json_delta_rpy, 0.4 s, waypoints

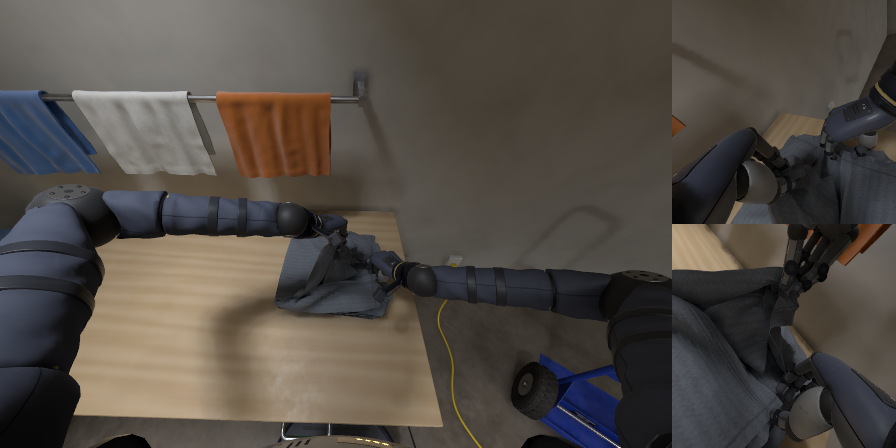R 511 -123 870, 18 9 -98, 88 44 20, 19, tips 15 30 124, 21 65 126, 4 63 125, -14 65 122, -29 69 110. L 535 -11 987, 0 -17 -98, -81 58 -10, 0, tips 15 -40 125, 19 -55 127, 4 -54 125, -13 -47 122, -28 -49 109. Base. Head 0 46. Camera 131 0 1494, 70 0 -72, 0 -100 0

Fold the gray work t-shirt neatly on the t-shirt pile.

{"right": {"position": {"x": 6.1, "y": 0.0, "z": 2.5}, "rotation": {"roll": 0.1, "pitch": -0.1, "yaw": 0.0}, "grip": 0.32, "thumb": {"thumb_x": -0.5, "thumb_y": -7.9, "thumb_z": 0.5}, "index": {"index_x": 0.0, "index_y": 5.0, "index_z": 0.0}, "middle": {"middle_x": -0.5, "middle_y": 8.0, "middle_z": 0.4}, "ring": {"ring_x": 1.0, "ring_y": 5.0, "ring_z": 0.0}, "little": {"little_x": 1.0, "little_y": 2.3, "little_z": -0.6}}, "left": {"position": {"x": 0.3, "y": 0.2, "z": -0.6}, "rotation": {"roll": 0.6, "pitch": 0.5, "yaw": 0.6}, "thumb": {"thumb_x": 4.3, "thumb_y": -36.0, "thumb_z": -18.3}, "index": {"index_x": 0.3, "index_y": 21.5, "index_z": -9.4}, "middle": {"middle_x": 0.6, "middle_y": 9.2, "middle_z": -4.6}, "ring": {"ring_x": 0.1, "ring_y": 0.4, "ring_z": -0.2}, "little": {"little_x": 0.1, "little_y": 0.0, "little_z": 0.0}}, "base": {"forward": 0.0, "left": 0.0, "turn_left": -0.1}}
